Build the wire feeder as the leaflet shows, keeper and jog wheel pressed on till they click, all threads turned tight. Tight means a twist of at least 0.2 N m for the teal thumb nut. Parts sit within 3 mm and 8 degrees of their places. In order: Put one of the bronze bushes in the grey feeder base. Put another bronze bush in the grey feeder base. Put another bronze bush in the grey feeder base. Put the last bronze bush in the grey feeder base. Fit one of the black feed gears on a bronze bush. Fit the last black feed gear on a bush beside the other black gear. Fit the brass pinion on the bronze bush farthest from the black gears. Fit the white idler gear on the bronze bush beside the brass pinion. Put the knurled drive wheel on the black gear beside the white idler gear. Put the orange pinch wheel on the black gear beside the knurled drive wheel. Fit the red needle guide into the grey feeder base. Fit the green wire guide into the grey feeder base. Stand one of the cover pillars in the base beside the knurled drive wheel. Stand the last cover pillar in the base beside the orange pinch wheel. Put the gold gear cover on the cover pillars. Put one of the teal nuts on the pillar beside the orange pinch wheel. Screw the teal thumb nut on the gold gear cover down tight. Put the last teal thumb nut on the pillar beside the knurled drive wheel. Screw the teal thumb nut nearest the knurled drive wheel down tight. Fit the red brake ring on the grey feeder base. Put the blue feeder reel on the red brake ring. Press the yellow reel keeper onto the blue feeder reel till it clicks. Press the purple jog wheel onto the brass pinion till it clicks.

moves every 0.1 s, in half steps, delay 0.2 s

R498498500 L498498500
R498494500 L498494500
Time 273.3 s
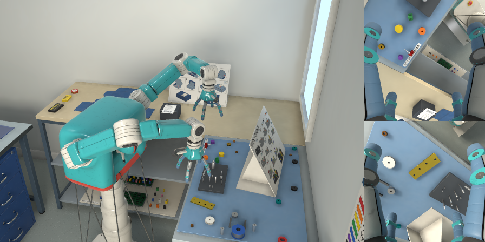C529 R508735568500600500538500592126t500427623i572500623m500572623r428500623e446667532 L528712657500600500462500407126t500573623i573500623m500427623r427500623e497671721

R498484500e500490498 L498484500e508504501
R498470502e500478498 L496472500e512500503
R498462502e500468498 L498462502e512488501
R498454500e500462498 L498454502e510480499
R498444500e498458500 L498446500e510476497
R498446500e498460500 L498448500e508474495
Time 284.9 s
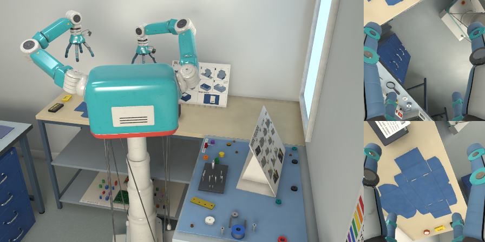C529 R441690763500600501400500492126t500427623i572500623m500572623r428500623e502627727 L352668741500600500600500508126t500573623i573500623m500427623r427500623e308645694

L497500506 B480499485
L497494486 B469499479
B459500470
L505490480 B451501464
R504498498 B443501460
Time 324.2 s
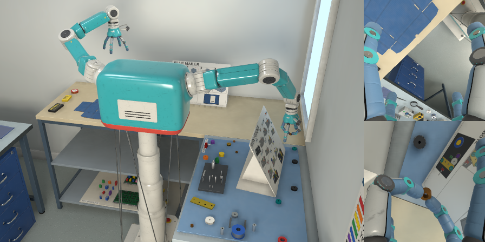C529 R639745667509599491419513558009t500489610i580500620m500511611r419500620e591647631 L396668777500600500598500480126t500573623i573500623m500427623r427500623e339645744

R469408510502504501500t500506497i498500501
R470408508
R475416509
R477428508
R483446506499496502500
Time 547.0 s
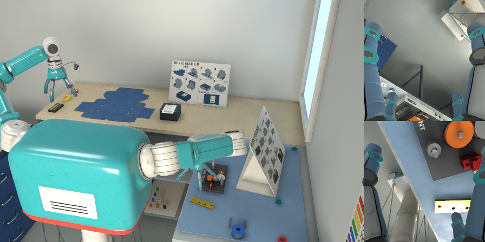C529 R513772599501600504523503403126t500427623i591500613m500572624r404500608e545685541 L359669621500600500598500479126t500573623i573500623m500427623r427500623e302644588

R494500478497522501500t500513500m500488499
R496504461497532501500t500512500m500490499
R501506448499542502500t500508499m500490499
R509508434499550502500t500506500m500488500
R512508427497556501500t500505500m500488500
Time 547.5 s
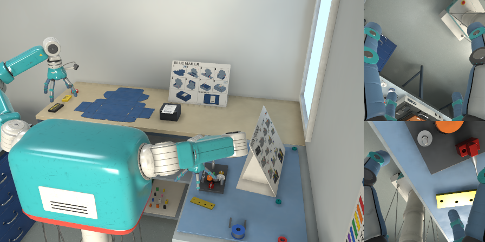C529 R512773593501600502504502400107t500440623i595500609m500560623r404500608e547685537 L359669621500600500598500479126t500573623i573500623m500427623r427500623e302644588

R514508432497552501500t500505500m500488500
R513508443499544502500t500506500m500488497
R511508456499534502500t500507500m500488494
R510506469497524501500t500508500m500487490
R507502483498514499500t500508499m500489491
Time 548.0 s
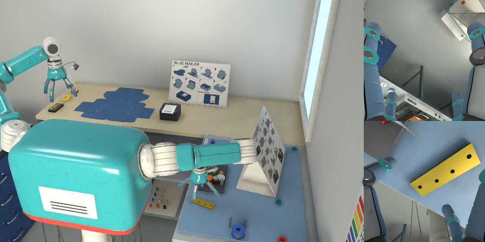C529 R516776575500600500456500410077t500450623i596500609m500540620r404500608e553685525 L359669620500600500598500479126t500573623i573500623m500427623r427500623e302644588

R501500494t500508496m500496495
R499498497500500500500t500509493m500497497
Rt500511490
Rt500509495m500497498
Rt500504501i499500501m500493498r503500502
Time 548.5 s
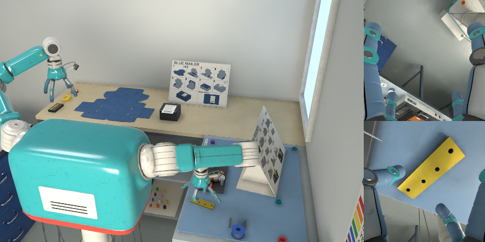C529 R517777573500600500451500413052t500465616i596500609m500530611r404500608e554685524 L359669621500600500598500479126t500573623i573500623m500427623r427500623e302644588

R500498500t500503502i496500504m500490496r505500504
Rt500498500i500500499m500500501r499500499
R500500500t500501495
R500504500t500502495i503500497m500505502
R503512499t500501498i501500499m500499499r499500500
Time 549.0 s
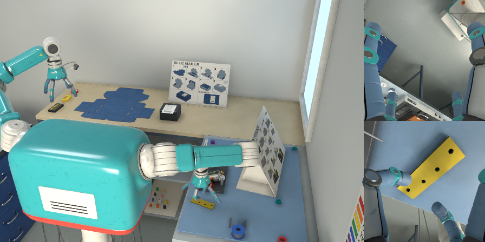C529 R517777574500600500451500413042t500469615i593500611m500524610r406500610e554685524 L359669621500600500598500479126t500573623i573500623m500427623r427500623e302644588

R504522500t500501499i501500499m500501500
R504530502i500500501m500498499
R502530501t500503498i499500501m500494498r503500502
R502526501t500506498i496500504m500491496r504500504e493512508
R500518500t500501500i501500500m500503501r497500497
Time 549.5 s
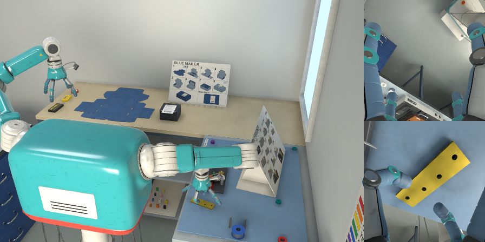C529 R518783574500600500451500413042t500471611i596500608m500526610r405500610e553689525 L359669620500600500598500479126t500573623i573500623m500427623r427500623e302644588

R500510500t500498501r497500497
R499506497t500497501r496500496
Rm500505502
Rm500505503
Rm500506504
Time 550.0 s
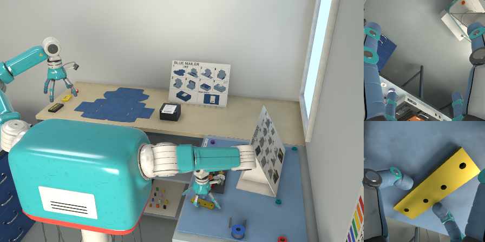C529 R518787575500600500451500413040t500472611i595500610m500524609r404500609e552691526 L359669620500600500598500479126t500573623i573500623m500427623r427500623e302644588

Rm500507504
Rt500507500m500499503
Rm500498503
hold
Rt500504500m500497502
Rt500501500m500497502
Rt500501499i501500499m500498500
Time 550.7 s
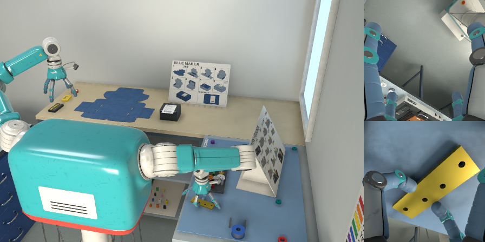C529 R518787574500600500451500413029t500479611i595500610m500521609r404500608e552690526 L359669620500600500598500479126t500573623i573500623m500427623r427500623e302644588

R501500498t500501498i499500500m500497499r501500502
R501494498t500503498i499500501m500496499r502500502
R503484499500498500500i499500501r503500503
R504472500502492501500t500503499m500497499r505500504
R506466501502482501500t500503499i499500500m500496499r505500504
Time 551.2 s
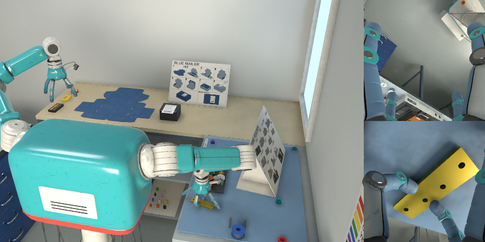C529 R518785574500600499451499413023t500481609i593500612m500518609r406500610e552690526 L359669621500600500598500479126t500573623i573500623m500427623r427500623e302644588

R514468503500462500500t500503499i498500501m500496499r504500503
R522474505500444500500t500500501i503500497m500500501r496500497
R525480504500446500500t500497502i505500496m500505503r494500495
R512488502500470500500
R503496499
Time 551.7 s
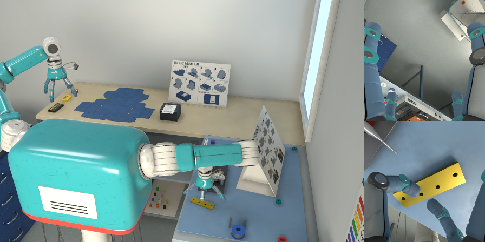C529 R522778576500600500486500401020t500483610i594500610m500516609r406500610e554684525 L359669621500600500598500479126t500573623i573500623m500427623r427500623e302644588

Rr498500498
Rt500499501m500501501
R496494498500504500500t500491501m500510501
R491492495500508500500t500490500m500510500
R486494492500516500500t500492500
R481498489500522500500
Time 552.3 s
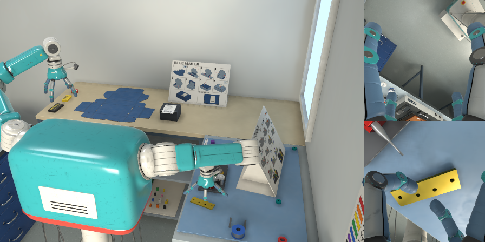C529 R522778575500600500488500401034t500476611i596500608m500523611r406500610e554683525 L359669621500600500598500479126t500573623i573500623m500427623r427500623e302644588

R480492491500526500500m500502500
R484480496500530500500
R489482499500528500500
R494494499500526500500
R498504499500522500500
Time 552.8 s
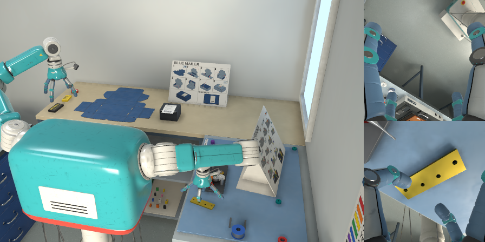C529 R518775574500600500465500406046t500470611i596500608m500529611r406500610e554683524 L359669621500600500598500479126t500573623i573500623m500427623r427500623e302644588

R501508498501516498500
R499506497500510500500
hold
hold
R501500498t500499500r498500498
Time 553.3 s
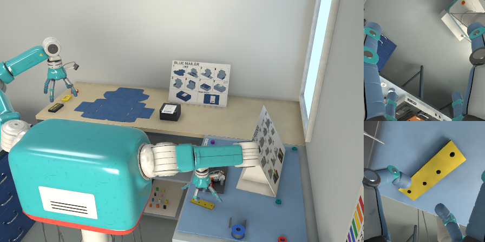C529 R517777574500600500451500413046t500470611i596500608m500529611r406500610e554685524 L359669621500600500598500479126t500573623i573500623m500427623r427500623e302644588

R501510498t500501500m500498499
R501520498t500505498i498500502m500491496r500500499
R501530498t500501500i499500500m500497499r498500498
R500534500t500507497i498500502m500491497r500500499
R501528498t500499501i501500499m500504503r497500497
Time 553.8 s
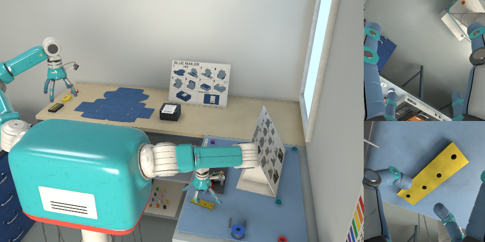C529 R518781574500600500451499413038t500473610i596500609m500524609r407500612e553688524 L359669620500600500598500479126t500573623i573500623m500427623r427500623e302644588

R499518497i503500497
R500512500i503500497r497500497
R500508500
Rm500501500
Ri502500498
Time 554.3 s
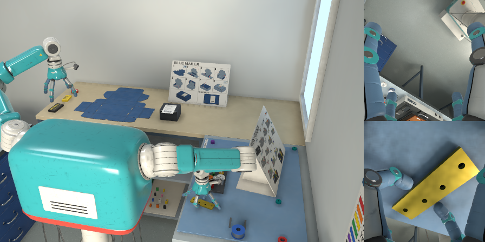C529 R518787574500600500451499413042t500472611i594500610m500528611r409500613e552692525 L359669620500600500598500479126t500573623i573500623m500427623r427500623e302644588

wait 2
Rt500506500m500495500r495500496
hold
Rt500505500m500495500
Rt500504500m500495500
Rt500500499m500496498
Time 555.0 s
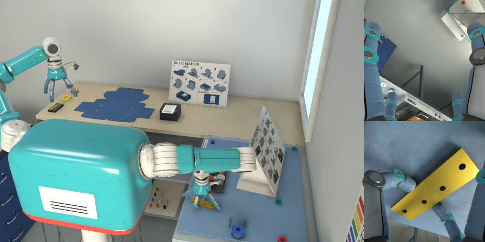C529 R518787574500600500451500413034t500477611i594500611m500524612r405500610e552692525 L359669620500600500598500479126t500573623i573500623m500427623r427500623e302644588

Rt500505496i500500499m500489493r502500501
Rt500510493i498500502m500482488r505500504
Rt500511493i495500504m500482489r505500504
R498494499t500512493i495500504r505500504
R498486499i494500504r505500504
R501476498500496500500i495500504r506500504
R505468498500490500500t500513492m500482489r506500504
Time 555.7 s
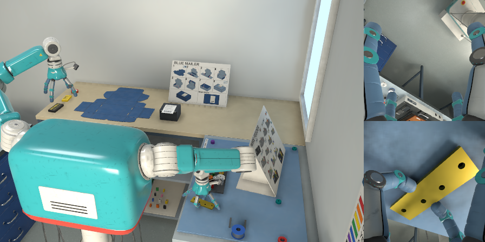C529 R518787574500600500451500413031t500478611i590500614m500522610r410500614e552691525 L359669620500600500598500479126t500573623i573500623m500427623r427500623e302644588

R510466499500474500500i496500503r506500504e508470498
R518470501500454500500i498500501r506500503e507470499
R525474500502440501500e508474493
R528474499502430501500r504500502e508470493
R529474502500428500500r505500502
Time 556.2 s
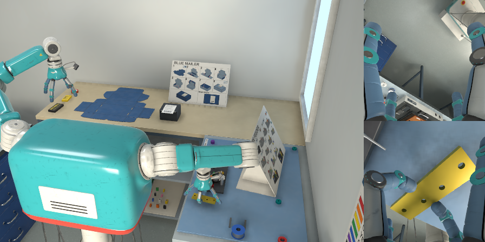C529 R522779574500600500482500402031t500478611i582500619m500522611r420500620e554684524 L359669621500600500598500479126t500573623i573500623m500427623r427500623e302644588

R526474503500428500500
R519474506500426500500
R512474511500426500500
R505472516500426500500
R496474520500428500500
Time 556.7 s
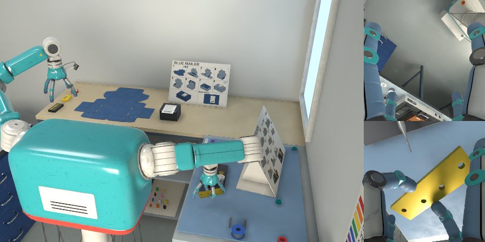C529 R527773576500600500543500410031t500478611i580500620m500522611r424500621e556677523 L359669620500600500598500479126t500573623i573500623m500427623r427500623e302644588

R487474527502428501500
R479474534502426501500
R474476538500426500500
R473478542500426500500e481492542
R479482543500426500500
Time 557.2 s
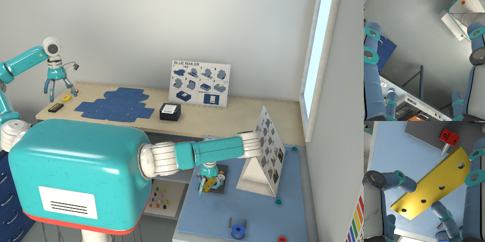C529 R524766583500600500591500459031t500478611i580500620m500522611r425500622e553676529 L359669620500600500598500479126t500573623i573500623m500427623r427500623e302644588

R489486542500426500500
R501492539502428501500
R509496537502428501500
R518498537500428500500
R526500537500426500500
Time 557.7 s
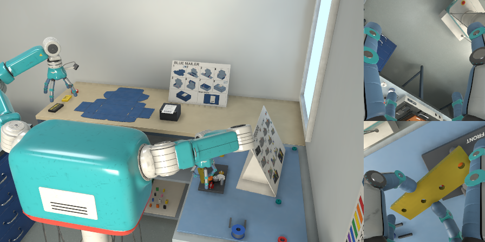C529 R521764595500600500596500527031t500478611i580500620m500522611r425500622e549676537 L359669621500600500598500479126t500573623i573500623m500427623r427500623e302645588

R531504535502426501500
R537508532502426501500
R538508530501430498500
R535506528501438498500
R526504523500448500500
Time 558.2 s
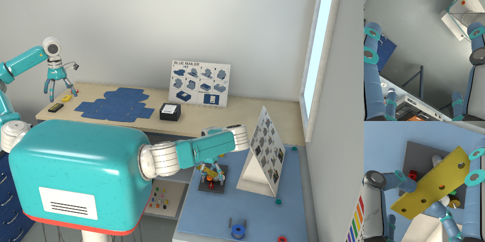C529 R530765605500600500557500582031t500478611i580500620m500522611r425500622e545680542 L359669621500600500598500479126t500573623i573500623m500427623r427500623e302645588

R521502516500460500500
R513500509501474498500
R505498503
hold
hold
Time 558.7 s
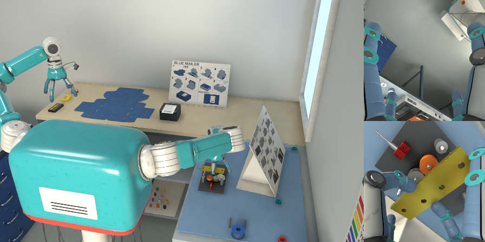C529 R536767610500600500522500597031t500478611i580500620m500522611r425500622e543682545 L359669621500600500598500479126t500573623i573500623m500427623r427500623e302645588

R498500492
R499502486
R500506479500498500500
R498508478
R497508485
